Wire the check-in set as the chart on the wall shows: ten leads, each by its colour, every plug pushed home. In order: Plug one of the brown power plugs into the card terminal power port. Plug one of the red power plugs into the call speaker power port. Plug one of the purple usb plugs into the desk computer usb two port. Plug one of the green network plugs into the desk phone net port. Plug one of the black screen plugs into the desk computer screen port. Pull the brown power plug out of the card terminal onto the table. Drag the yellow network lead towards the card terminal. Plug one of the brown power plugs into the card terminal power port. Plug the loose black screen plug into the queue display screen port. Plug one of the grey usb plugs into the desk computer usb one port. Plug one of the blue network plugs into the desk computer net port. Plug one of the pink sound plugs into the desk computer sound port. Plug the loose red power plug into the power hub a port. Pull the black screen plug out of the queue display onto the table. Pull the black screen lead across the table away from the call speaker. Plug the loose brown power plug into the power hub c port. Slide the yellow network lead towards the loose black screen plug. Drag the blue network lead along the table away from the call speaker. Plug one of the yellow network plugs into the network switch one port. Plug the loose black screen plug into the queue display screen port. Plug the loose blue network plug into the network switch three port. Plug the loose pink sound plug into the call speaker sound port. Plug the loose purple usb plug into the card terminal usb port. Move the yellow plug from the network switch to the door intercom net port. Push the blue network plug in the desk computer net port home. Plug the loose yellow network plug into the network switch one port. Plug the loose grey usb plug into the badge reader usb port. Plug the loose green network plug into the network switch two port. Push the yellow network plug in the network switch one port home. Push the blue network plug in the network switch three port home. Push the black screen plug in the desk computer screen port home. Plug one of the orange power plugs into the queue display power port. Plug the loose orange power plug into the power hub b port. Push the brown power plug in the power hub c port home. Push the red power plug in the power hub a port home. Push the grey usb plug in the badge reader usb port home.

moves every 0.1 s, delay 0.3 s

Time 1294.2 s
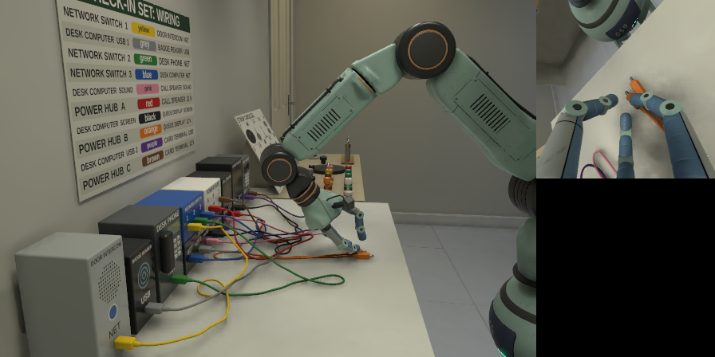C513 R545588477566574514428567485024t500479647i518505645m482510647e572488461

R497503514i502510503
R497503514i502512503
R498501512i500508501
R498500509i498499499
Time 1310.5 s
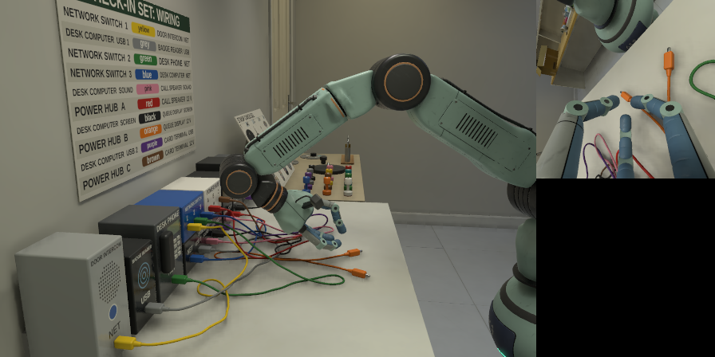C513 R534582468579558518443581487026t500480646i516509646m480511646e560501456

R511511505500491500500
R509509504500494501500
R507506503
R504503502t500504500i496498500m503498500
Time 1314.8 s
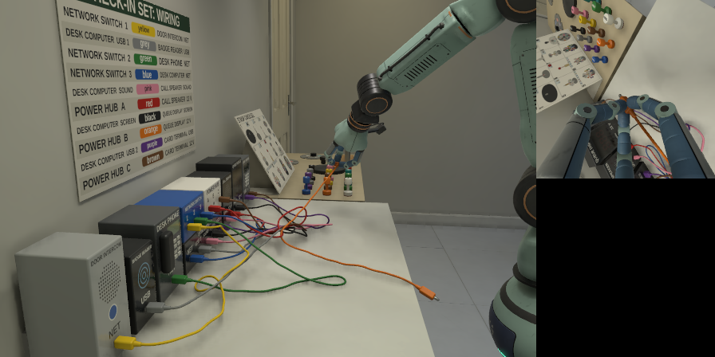C513 R544556547472572563495565424005t500493644i511504646m488504645e616464458

R476516516506475498500i481494489
R474516515507475499500
R471518512507475500500i482495490m519496489
R468519510508473501500
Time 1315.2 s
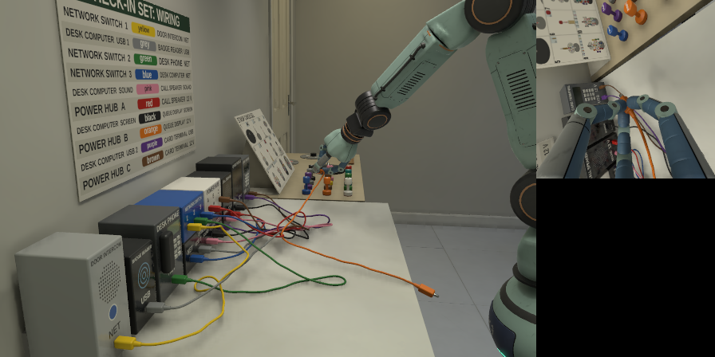C513 R534563556452568555527572436005t500493644i511504645m488504645e607467468

R466521506508471502500
R465521502508471504500
R464521498508472505500t500501500
R464520496507475505500m520497489
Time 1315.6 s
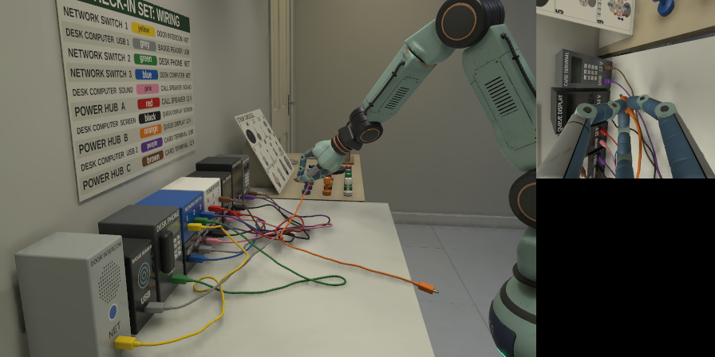C513 R520570559433562540548578460005t500493644i511504645m488504645e599474480

R464520496505481504500
R465520498503488503500t500502499
R469518500501495502500
R471515500
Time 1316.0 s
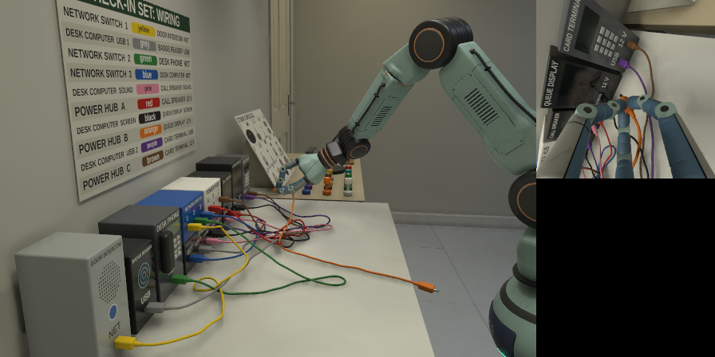C513 R504578557419555519553584487005t500493644i511504645m488504645e590484492

R477511501i481495489
R483507501
R491504501
R497501500m521497488
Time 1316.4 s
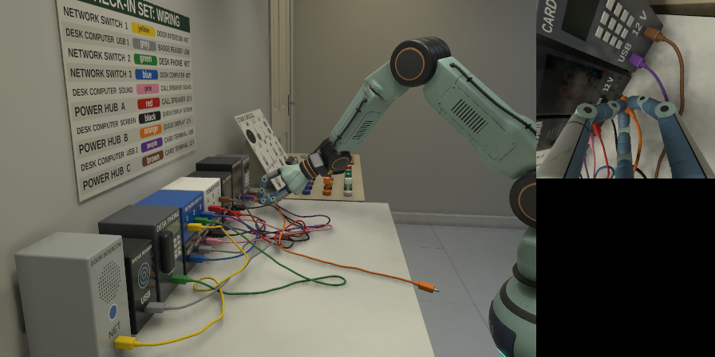C513 R492584557417554516553584490005t500493644i511504645m488504645e583492497

hold
hold
hold
hold
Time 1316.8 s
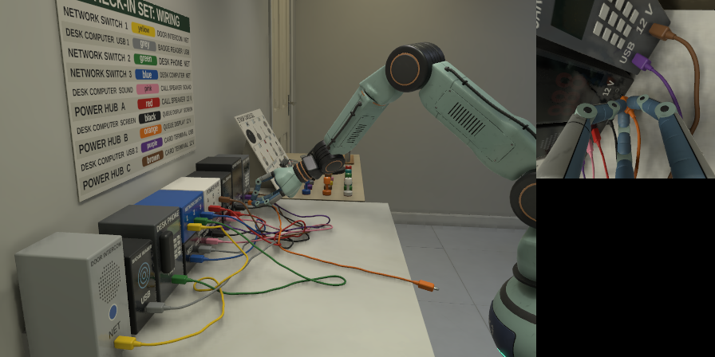C513 R489585557417553516552585490005t500493644i511504645m488504645e582493497

R500500501500499501500
R499499502501498502500
R497499503501498503500
R496500503500498503500
R495501503500498503500
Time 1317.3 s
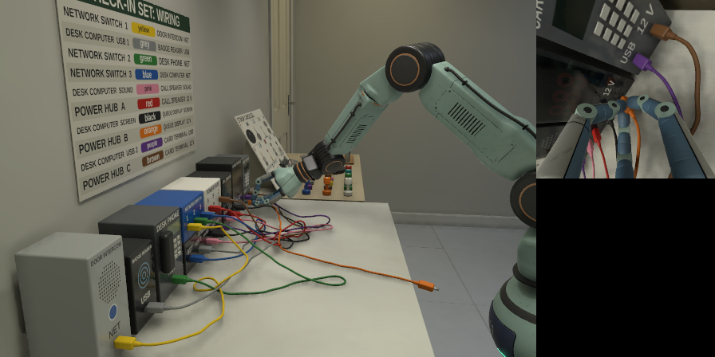C513 R489585558416552515551585491005t500493644i511504645m488504645e582494498

R496501501t500508495i484493491m516494491
R496502499
R496503499t500507496
R496503499
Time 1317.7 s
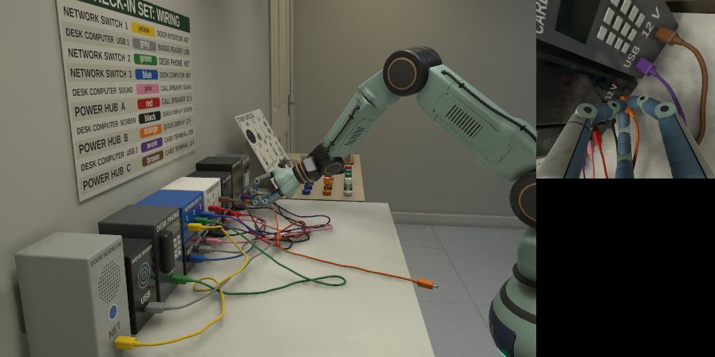C513 R487585559414549513548587493005t500494644i511504645m488504645e581496499

hold
R498500500
R497500501
R497500501
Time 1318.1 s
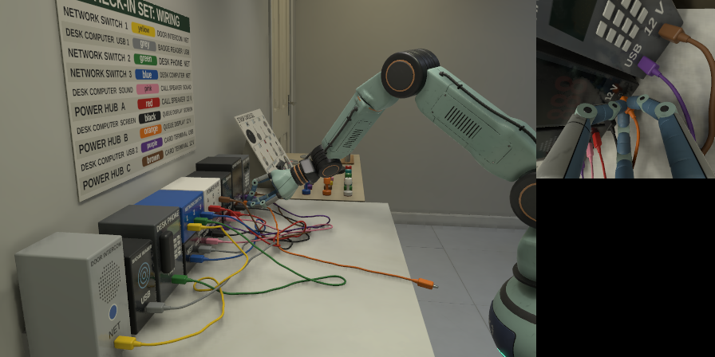C513 R486586558414549513548587493005t500494643i511504645m488503645e580497499

hold
hold
hold
hold
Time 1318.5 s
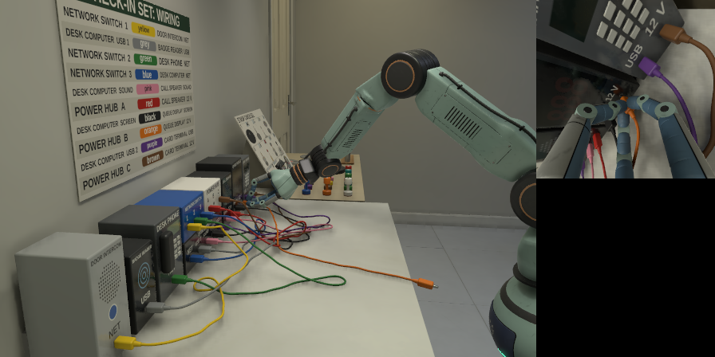C513 R485586558414549513548587492005t500494643i511504645m488503645e580497500

R497500500t500512493i477489485m523491486
Rt500514491i475488482m525489483
R496500501
R495500501
R494500501
R492501501
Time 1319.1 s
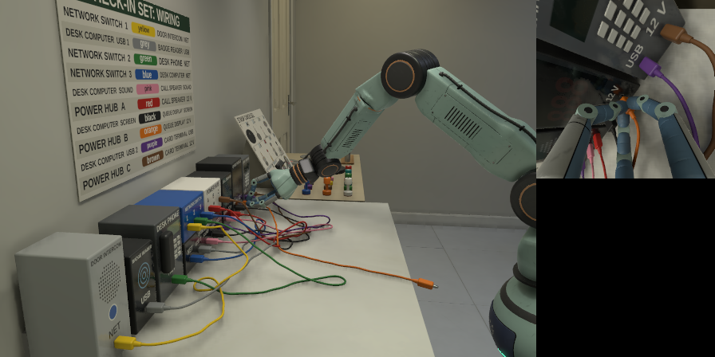C513 R485586558414549513548587492003t500496643i511504645m488503645e580497500

R491501501
R490500501
R490501501
R490502501t500509495i476486483m527491483
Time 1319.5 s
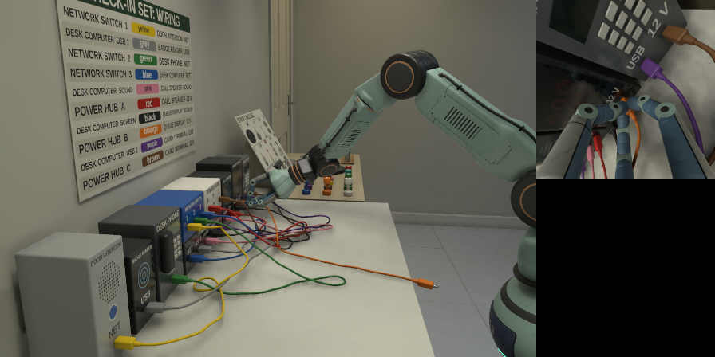C513 R484586559414549513548587492003t500497642i510505645m488503645e579498500

hold
Rt500510494i476487483m526490483
R497502500
R500502499
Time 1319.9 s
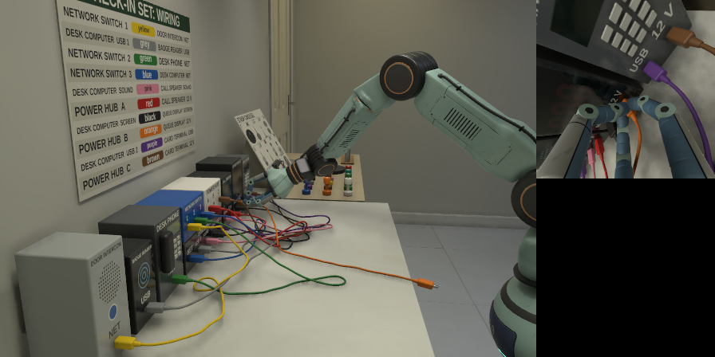C513 R483585559414549513548587492001t500498641i510505645m488502645e579498500

R500502499
hold
hold
R499501499t500506497i487494493m514495493
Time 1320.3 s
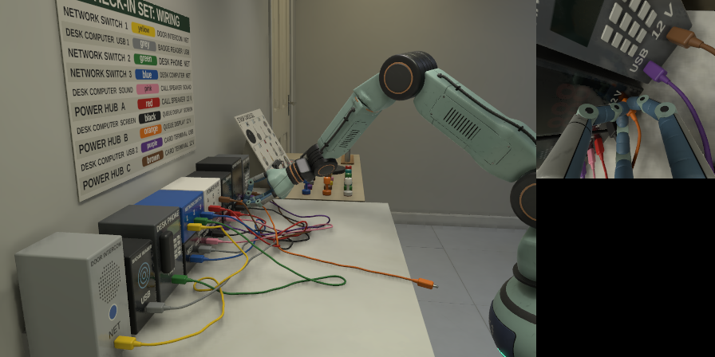C513 R483585559414549513548587493002t500498642i511504645m488501645e579498500

R499500499t500501500i499500500m501500500
R499499499t500498500i502501500m498501500
R500498499t500496500i503502500m497502500
R501496500t500496500i503501499m497502499
R503492500t500497500
R507490499t500495501i501501500m500502500
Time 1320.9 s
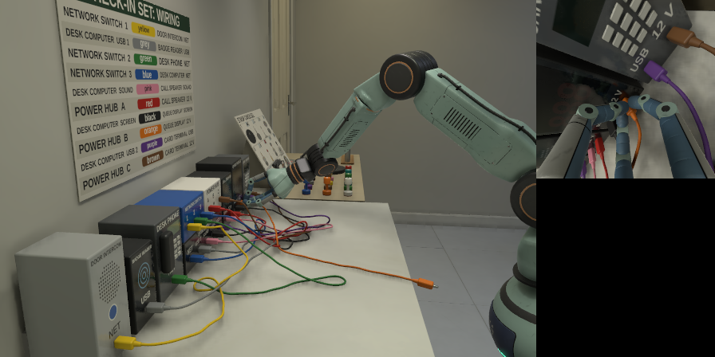C513 R483585559414549513548587493008t500494642i514506646m485503645e579498499

R510488498t500492503i501502501m500503501
R514485497t500492503m500504501
R517483497500501500500t500492503i503503501m498504501
R519480496498503500500t500494502m498504501
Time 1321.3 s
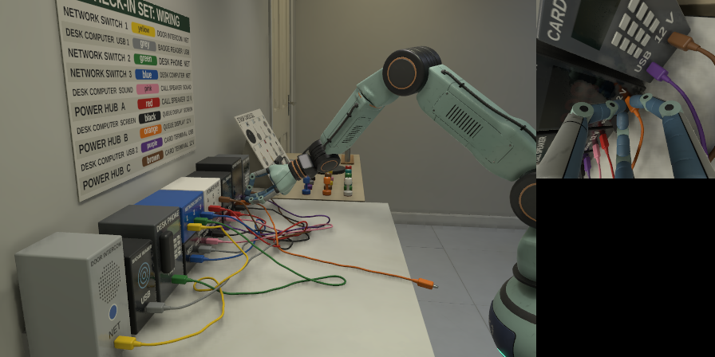C513 R486581558414549513548587493014t500489643i515507645m484505645e582494498

R519479495496507500500
R518480496491514499500
R516482497487521499500t500499500
R516484494485524500500
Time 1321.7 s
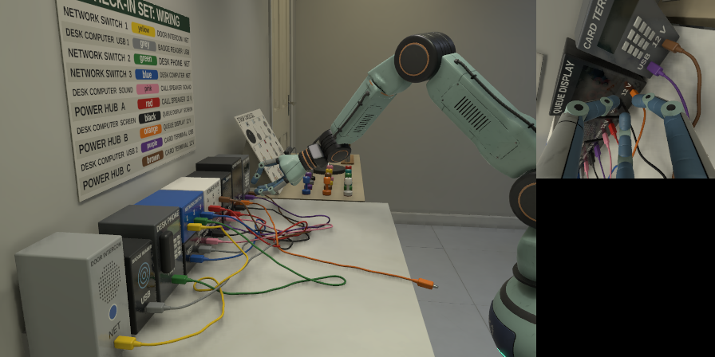C513 R495571556415549518547587485024t500480646i518510646m482510646e587486493

R518485491484526501500
R519487489483526501500
R519488487482526502500
R518490485483526503500
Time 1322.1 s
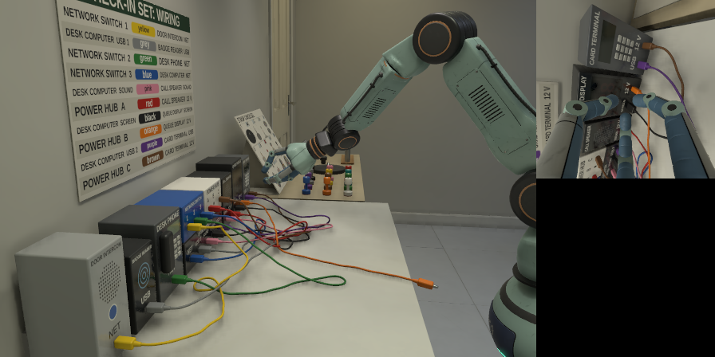C513 R501565555423554534536581454025t500480646i518510647m482510647e594477482

R518492482483525503500
R518494480483525503500
R517495478483525504500
R516498476483525504500
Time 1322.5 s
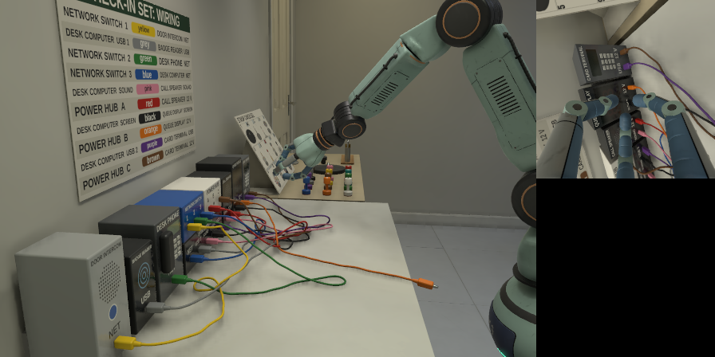C513 R510561548435561546509565425025t500480646i518510647m482510647e601470471

R516499475483525503500
R515501474483525503500
R516502471483525503500
R516503469482525502500
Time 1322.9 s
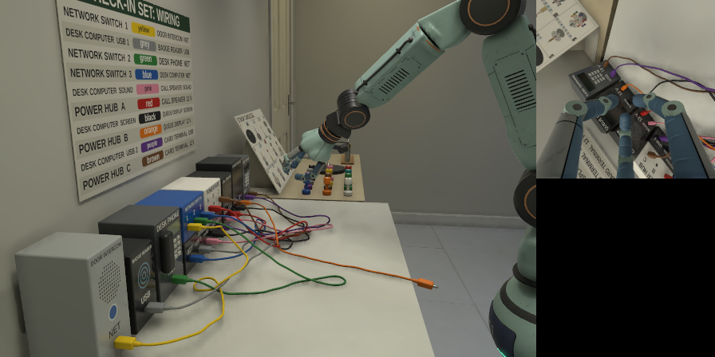C513 R518559539450570551474543414025t500480646i518510647m482510647e607467463

R515504468482525502500
R514506466482526501500
R514507465483526499500
R514508464483526497500
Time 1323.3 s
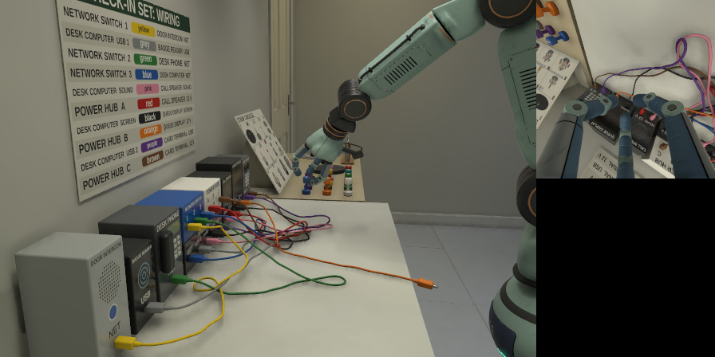C513 R526560525465581547440519422025t500480646i518510647m482510647e612465459

R514509463483526496500
R514509462484525495500
R514510461484526493500
R514510461485526491500
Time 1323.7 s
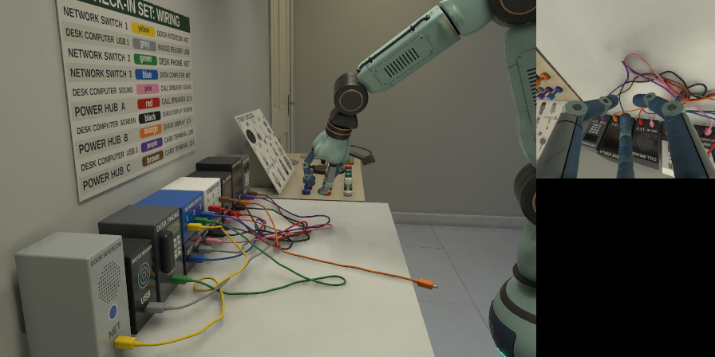C513 R533564509484592535414504450025t500480646i518510647m482510647e614464458

R515511460486526488500
R515510460487525486500
R514511460488524485500
R514510461489524483500
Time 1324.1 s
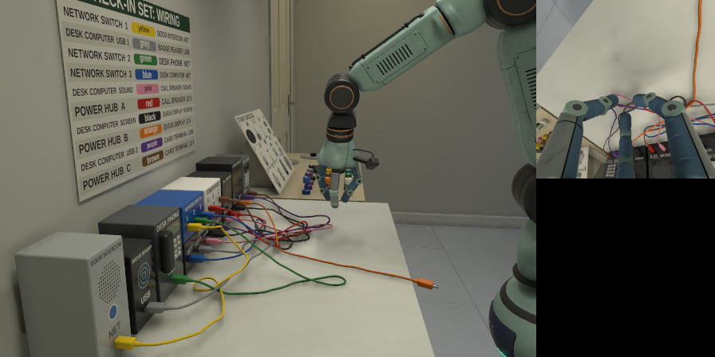C513 R540568491506598517401509486025t500480646i518510647m482510647e610465459

R514510462490523480500
R513509464492522478500
R512509467494520478500
R510508472495517479500
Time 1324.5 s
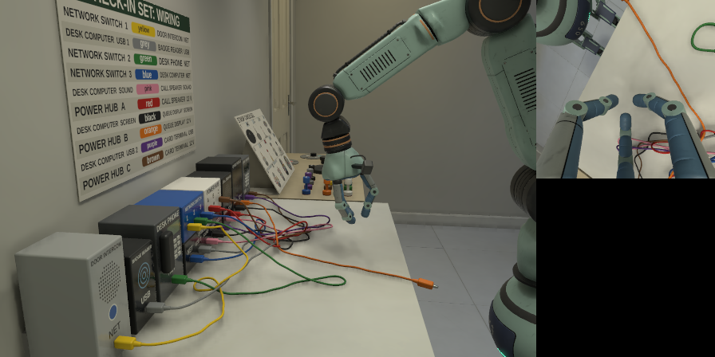C513 R548573473533594494407533518025t500480646i518510647m482510647e600469460

R508508476496515480500
R507508481497512482500
R506509486497509485500
R505514490498505491500
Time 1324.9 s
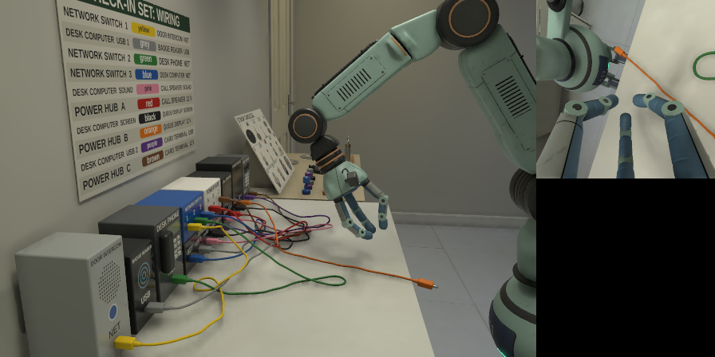C513 R554576458558577474433564538025t500480646i518510647m482510647e588476462

R503518494
R502512497
R500505499500500500500
R500501500
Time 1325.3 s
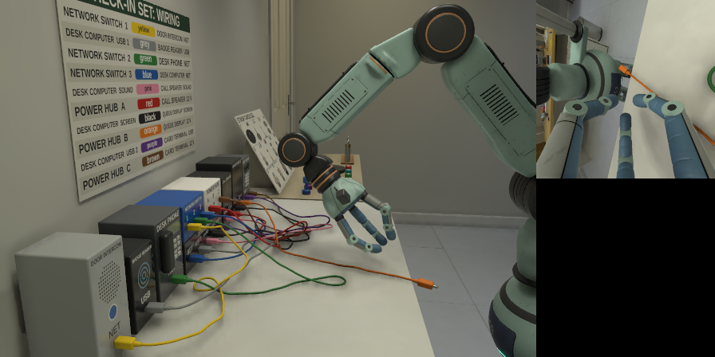C513 R556581454565569469443571541025t500480646i518510647m482510647e580481463

hold
R501500500
R508504495
R516509489
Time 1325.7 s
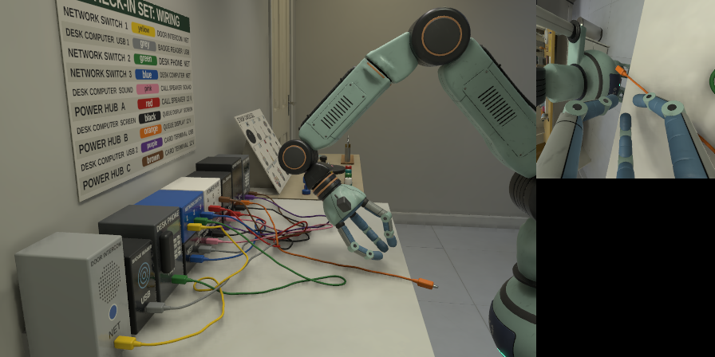C513 R556582454565569469443572541025t500480646i518510647m482510647e580481463

R517511489
R513511492
R508510495
R505509496
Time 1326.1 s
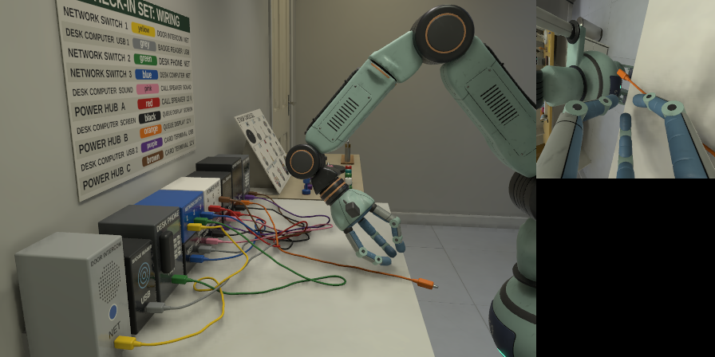C513 R561585451565569469443572541025t500480646i518510647m482510647e581480462

R502507498
R501504499
R499502500
R498502501i501503501
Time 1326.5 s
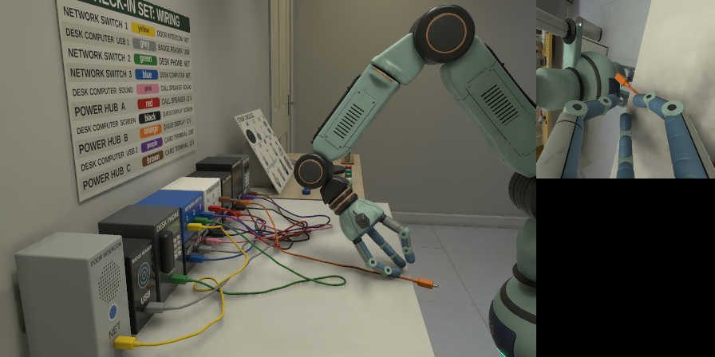C513 R564589449565569469443572541025t500480646i517509646m482510647e580481461

R496501503
R493500504i501505502
R490501505i502506502
R489501506i502506502
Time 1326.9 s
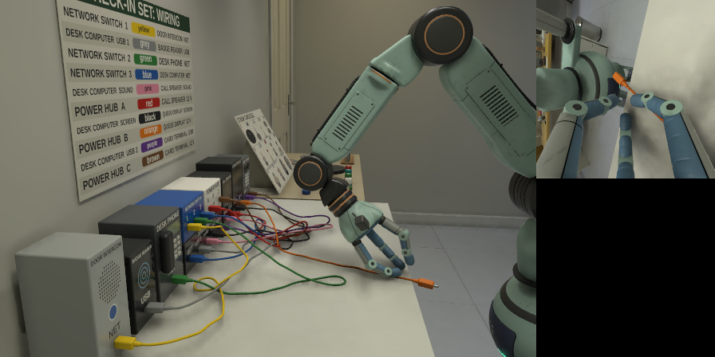C513 R563590449565569469443572541024t500480646i517507645m482510647e579481462

R487501507i502507502
R485500508i502508502
R483500510i503507502
R481501511i503507502
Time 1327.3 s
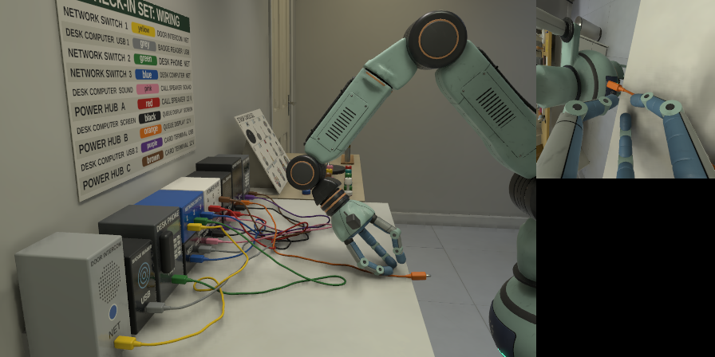C513 R558590452565569469443572540024t500480646i517508646m482510647e577484463

R481501510
R482501510
R485500509
R488501506
